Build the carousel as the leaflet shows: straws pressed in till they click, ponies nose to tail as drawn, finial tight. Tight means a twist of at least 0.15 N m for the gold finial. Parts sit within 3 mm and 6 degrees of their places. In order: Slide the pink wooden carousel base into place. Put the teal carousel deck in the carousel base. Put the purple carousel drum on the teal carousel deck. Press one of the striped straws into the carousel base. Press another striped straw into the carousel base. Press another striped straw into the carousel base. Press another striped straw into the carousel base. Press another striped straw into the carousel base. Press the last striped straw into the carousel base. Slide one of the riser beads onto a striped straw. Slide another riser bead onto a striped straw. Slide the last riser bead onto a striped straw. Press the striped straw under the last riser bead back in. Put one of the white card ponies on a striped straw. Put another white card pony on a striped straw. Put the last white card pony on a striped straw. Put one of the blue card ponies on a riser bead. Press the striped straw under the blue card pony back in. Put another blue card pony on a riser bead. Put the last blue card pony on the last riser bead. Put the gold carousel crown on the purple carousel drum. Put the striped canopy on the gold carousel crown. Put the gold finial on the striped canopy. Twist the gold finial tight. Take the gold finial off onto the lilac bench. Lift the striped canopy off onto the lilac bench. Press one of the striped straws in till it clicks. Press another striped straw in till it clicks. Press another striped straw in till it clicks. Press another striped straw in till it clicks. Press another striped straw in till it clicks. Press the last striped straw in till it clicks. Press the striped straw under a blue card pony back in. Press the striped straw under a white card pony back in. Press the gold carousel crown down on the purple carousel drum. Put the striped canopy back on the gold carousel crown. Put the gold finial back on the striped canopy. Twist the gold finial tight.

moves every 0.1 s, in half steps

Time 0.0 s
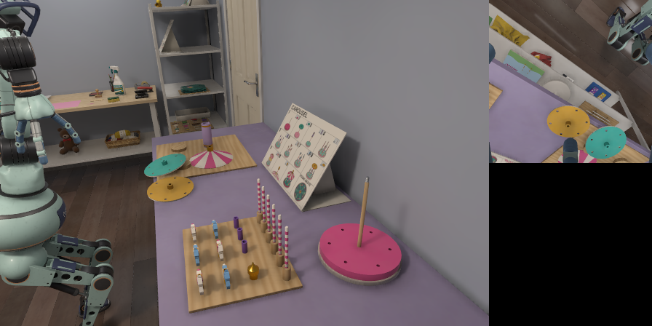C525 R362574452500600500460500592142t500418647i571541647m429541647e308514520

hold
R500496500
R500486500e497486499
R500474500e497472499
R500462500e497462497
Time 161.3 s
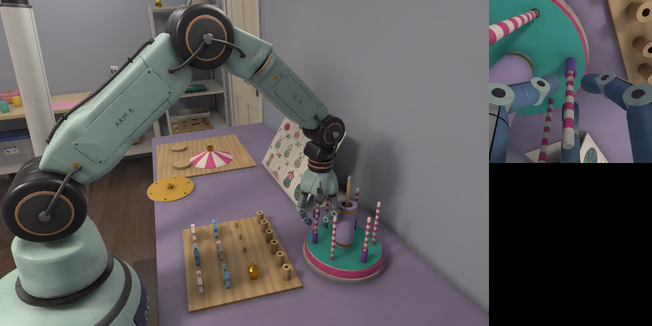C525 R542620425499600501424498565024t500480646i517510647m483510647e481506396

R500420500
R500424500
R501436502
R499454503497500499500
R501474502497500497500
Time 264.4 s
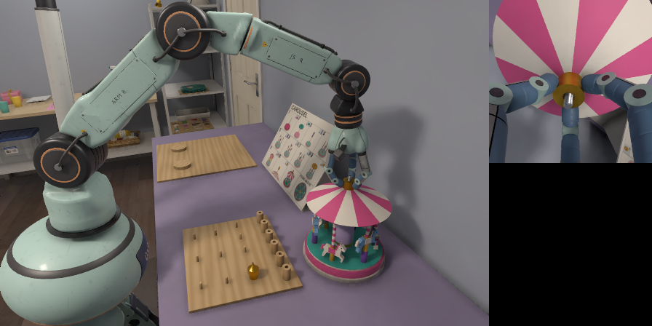C525 R561594424511599503448503585026t500478646i517510646m482510646e472504418

Rt500496500i504502500m496502500
Rt500494500i507503500m494503500
Ri506503500
hold
hold
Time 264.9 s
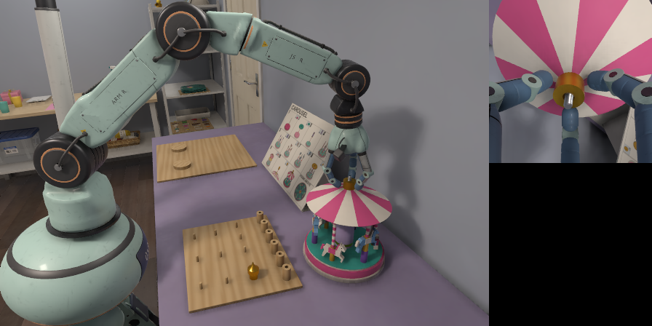C525 R561594424511599503448503585039t500472646i523514646m476513646e472504418

R500492500
R500478500
R497464499
R496454500
R481462495500502500500
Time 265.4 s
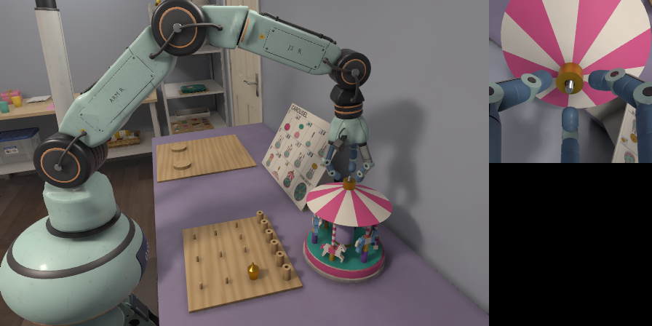C525 R560587424511599503448503585040t500472646i524514646m476514646e470502418

R453480491500506500500
R422504484500510500500
R396526478501516502500
R385546471501520502500
R384562470502520504500
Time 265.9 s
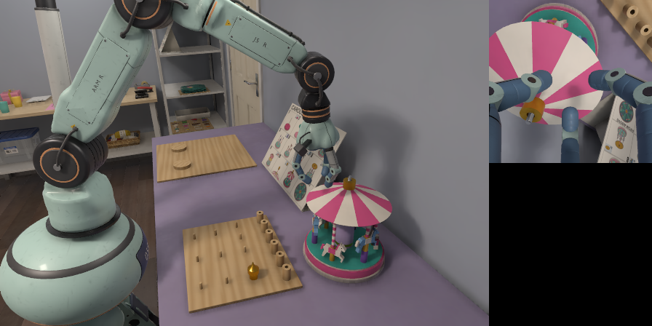C525 R539590419511599503458502591040t500472646i524514646m476514646e455488417

R389576467500522506500
R398584466501524508500
R404590466499526509500
R411598463499526509500
R423596464499524509500
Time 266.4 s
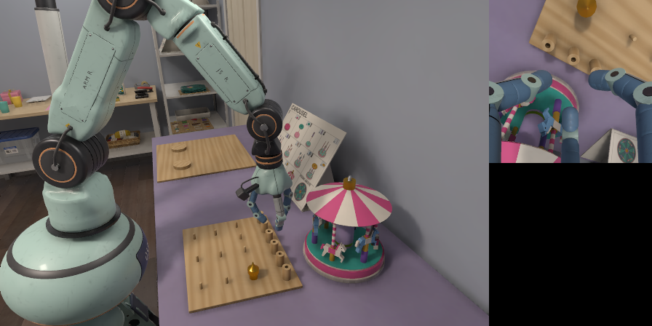C525 R514611410507600501477500597040t500472646i524514646m476514646e451485414

R434590466499520509500
R450572473499514507500
R466548481498510505500
R481524490
R492508497
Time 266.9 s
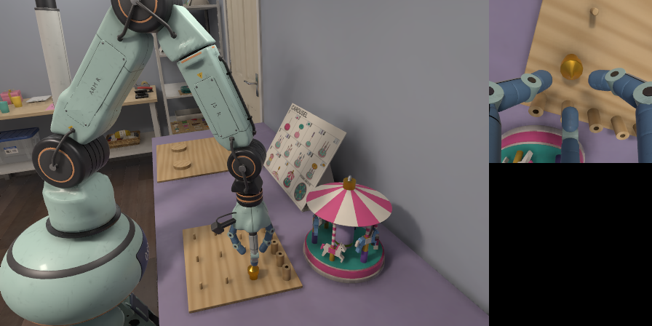C525 R499630403501600500492500600040t500472646i524514646m476514646e459491410

R498502501501500502500
R500500500
hold
R500506500
R501518502
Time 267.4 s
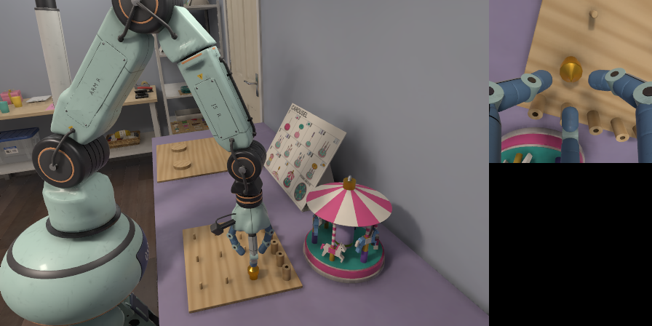C525 R499631403500600501492499600040t500472646i524514646m476514646e459491410

R502534504
R502550504
R501552502
R499540503
R498524501
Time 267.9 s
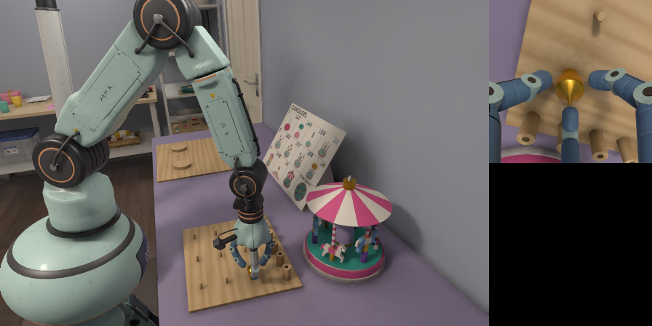C525 R499642404500600501492499600040t500472646i524514646m476514646e467499409

R500510500
hold
hold
Rt500504500i496498500m504498500
hold
Rt500504500i496498500
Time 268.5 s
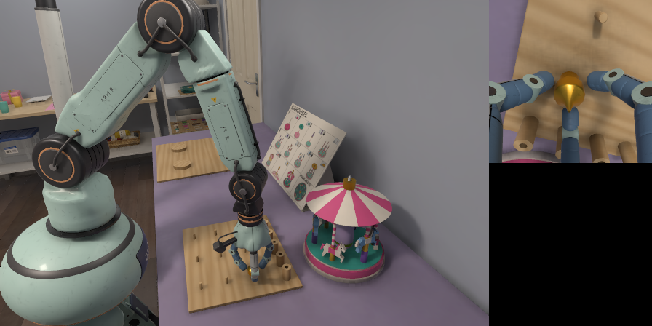C525 R499643404500600501492499600035t500474646i522513646m478512646e468500409

Rt500504500i496497500m504498500
Rt500504500i496497500m504498500
Rt500504500m504498500
Rt500502500i498499500m504498500
Ri497498499m502499499
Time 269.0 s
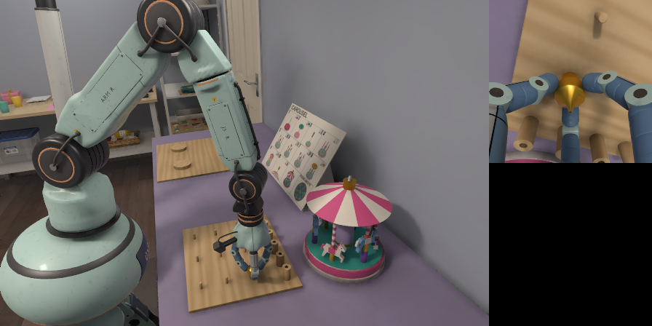C525 R499643404500600501492499600027t500478647i519511647m482511647e468500409

Rt500505498i493496497m506496497
Rt500506497i491495496m508495496
hold
hold
R500498500
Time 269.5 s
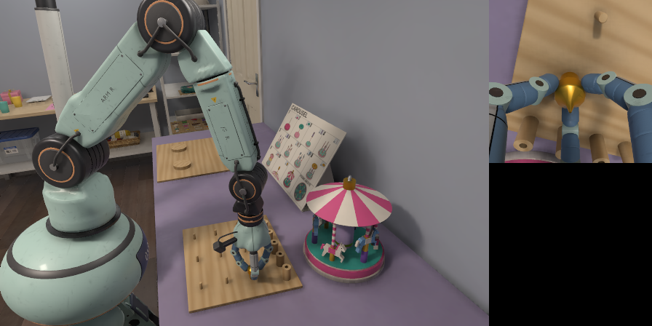C525 R499643404500600501492499600025t500479646i518510646m482510646e468500409

R500486500
R500470500
R508454503500494500500
R521440504500486500500
R543424510500476500500
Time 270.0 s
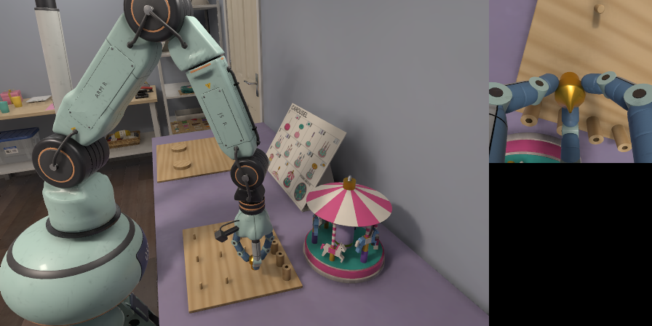C525 R500636404500600501488499599025t500479646i518510646m482510646e462494410

R561410516500466500500
R573398520500456500500
R579396524500450500500
R584396526500444500500
R589400528500440500500
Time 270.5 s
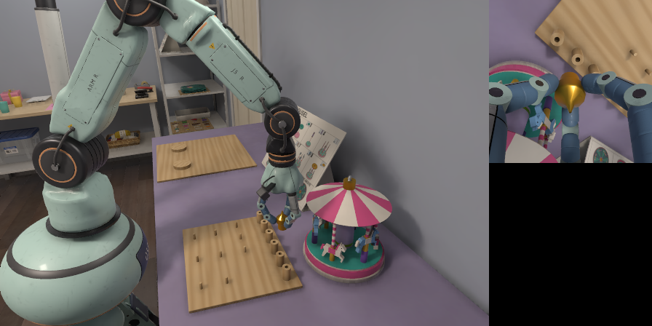C525 R520607410500600500448500585025t500479646i517510646m482510646e455488414

R592406529500438500500
R593410531500436500500
R601416535500436500500
R603428536500442500500
R598448534502452499500
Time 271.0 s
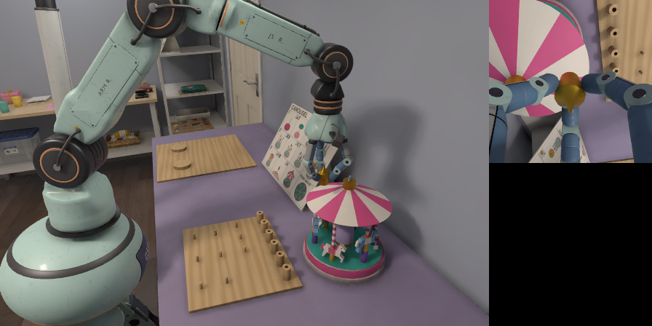C525 R546583418499600499410500543025t500479646i517510646m482510646e464495417

R587464529502460499500
R565480521500472500500
R539490512500484500500
R517498506
hold
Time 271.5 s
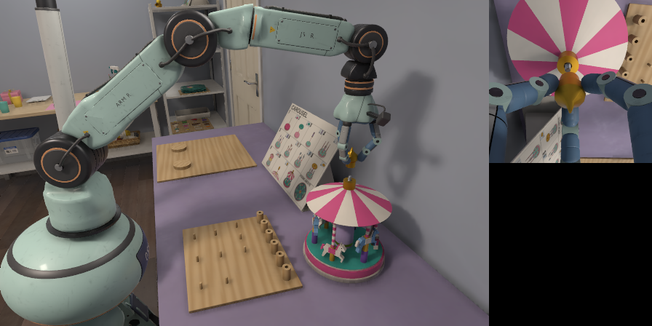C525 R561577424499600500402499521025t500479646i517510646m482510646e475508419

Ri493494496
hold
R502502499
R502512499
R500524500501500497500
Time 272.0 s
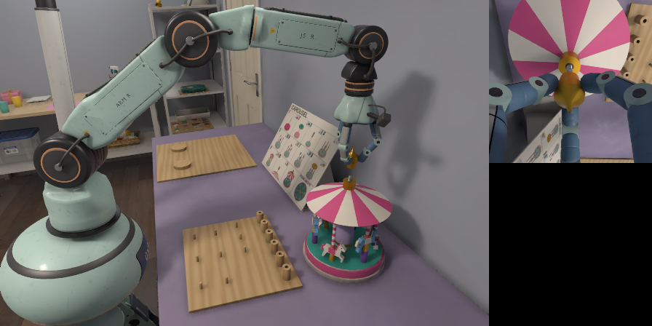C525 R561578424499600500402499522025t500478646i518509646m483510646e475508419

R498528501
R500526500
R500522500
R500516500
R500508500
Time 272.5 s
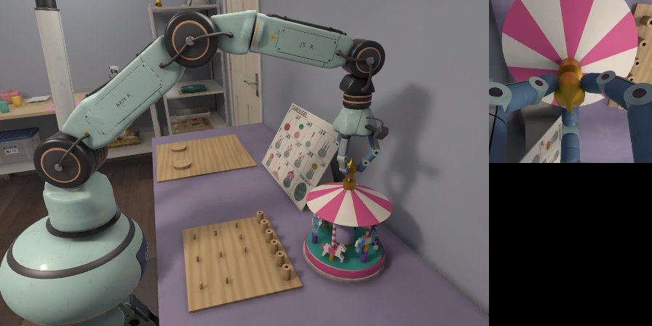C525 R561585424500600500402500521025t500478646i518509646m483510646e475508419

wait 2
Ri493496497m507496497
R500500500
R500502500
R500502500500506500500
R500502500500516500500
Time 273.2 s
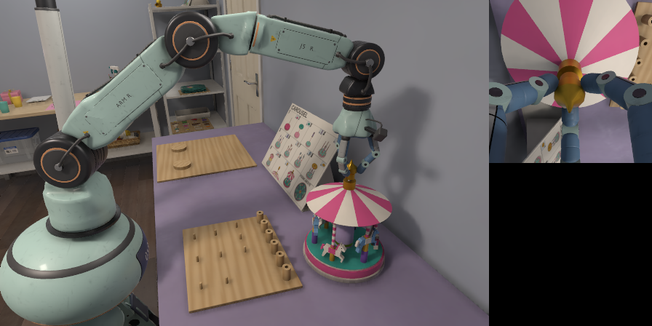C525 R561585424500600500403500523025t500478646i518510646m483510646e475508419

R500502500500546500500
R500502500500578500500
R499502498500594500500
R499502498500600500500
R499502498499604503500m507495496
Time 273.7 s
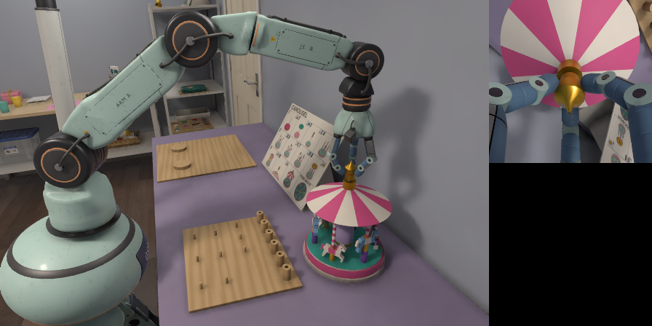C525 R561586424501600500448500585025t500479646i518510646m482510646e475508419

R499502498499606503500
R499502498500606500500
R499502498500604500500
R499502498500604500500
R499502498500604500500
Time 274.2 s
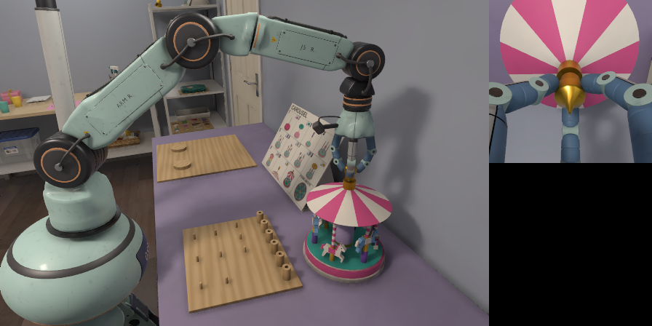C525 R561586424500600500541500591025t500479646i517510646m482510646e476508419

R497502499500606500500
R497502499500606500500
R497502499500604500500
R497502499501604502500
R497502499501606502500
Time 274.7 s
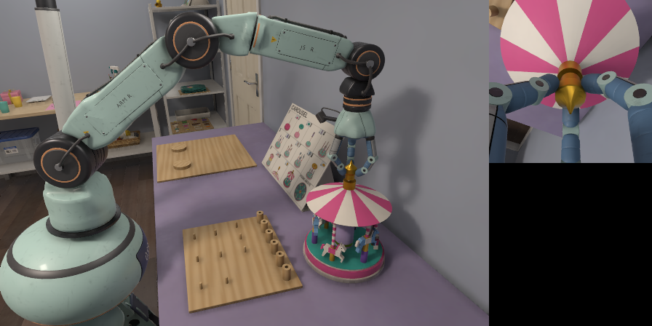C525 R561586424500600500599500516025t500479646i518510646m483511646e476508419

R497502499500606500500m507493497
R497502499500604500500
R498502501500604500500
R498502501501604502500
R498502501501606502500
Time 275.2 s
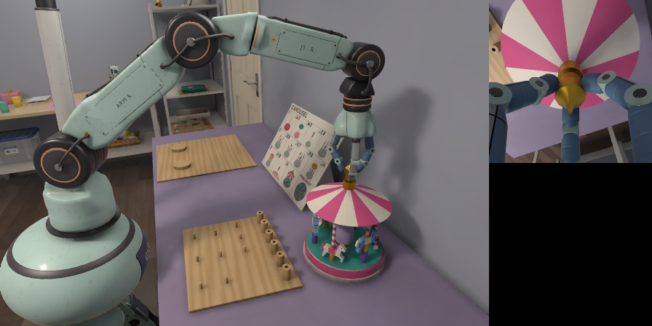C525 R561586424501600500576500435025t500479646i518510646m483510646e476508419

R498502501500604500500
R498502501500604500500
R498502501500604500500i491496496m506494496
R498502501500604500500
R498502501500606500500
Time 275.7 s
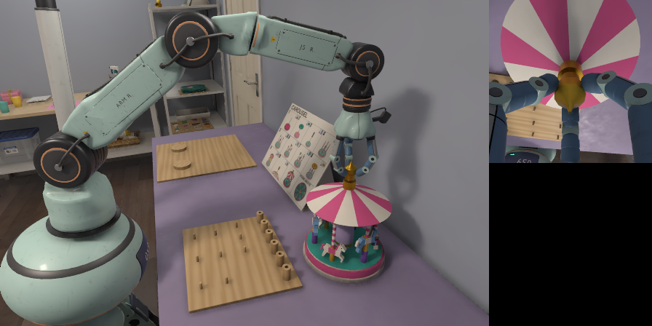C525 R561586423501600500479500402025t500479646i518510646m483510646e475508419

R500502500501606502500
R500502500501604502500
R500500500500604500500
R500500500500604500500
R500502500500598500500
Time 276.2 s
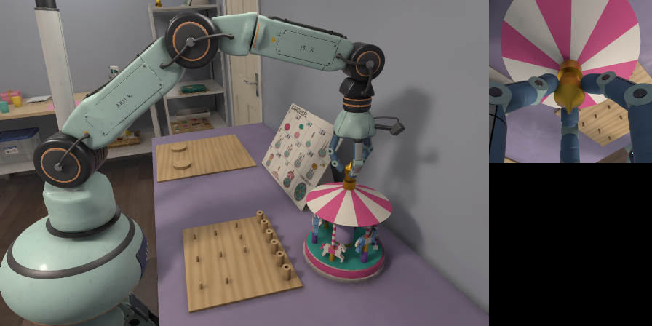C525 R561586424500600501408500462025t500478646i517510646m482509646e476508419

R500502500498562501500
Ri493496497m506495497
R500502500500504500500
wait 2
Rt500504499i495497498m505496498
Rt500501499i498499499m502499499
Rt500499500i501501500m499501500
Rt500497500i503502500m497502500
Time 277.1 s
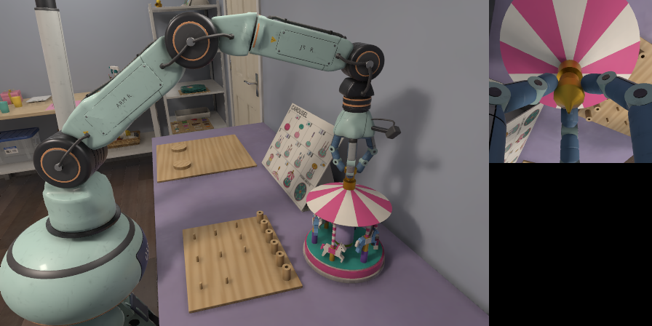C525 R561586424500600500402500480027t500477646i518510646m481510646e476508419

Rt500497500
hold
R500498500500496500500t500499500i502501500m498501500
R500498500500482500500i502501500m498502500
R501500502500464500500t500499501i502501501m498502501
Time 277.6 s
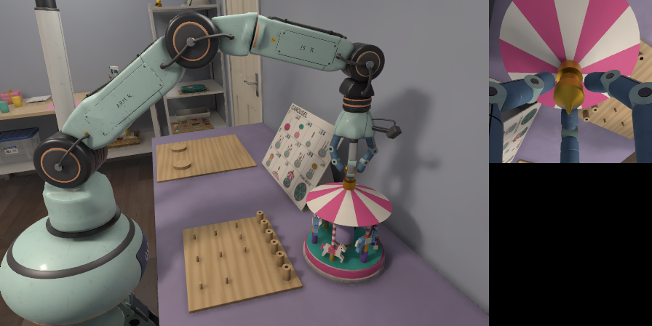C525 R561586424500600500403500474033t500475646i521512646m478511646e476508419

R501500502500432500500i502501501
R502500499500404500500
R502500499500392500500
R500500500500390500500
R500500500500390500500
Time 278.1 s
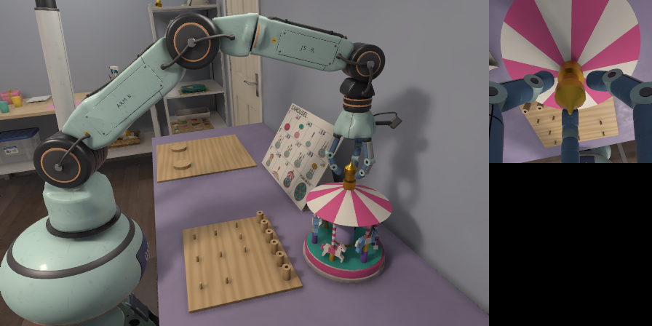C525 R561586424500600500455500411037t500474647i522513647m477513647e476509419

R500500500500388500500
R500500500500390500500
R500500500500388500500
R500500500501388502500
R500500500501390502500
